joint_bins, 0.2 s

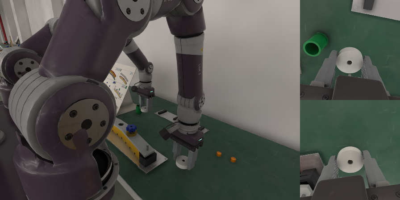R joints -5 30 34 101 0 15 6, 404 -157 56, 0 0 -100, -1 -100 0, 49. L joints 5 55 19 60 1 45 -6, 570 235 67, 0 -1 -100, -1 -100 1, 49. Torso joints 734. Base. Camera 8 -414 453, 63 69 -37, 74 -67 2

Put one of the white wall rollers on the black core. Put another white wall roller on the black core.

108 111 127 142 128 132 147 105 142 97 145 162 128 109 114 106 128 128 128 128
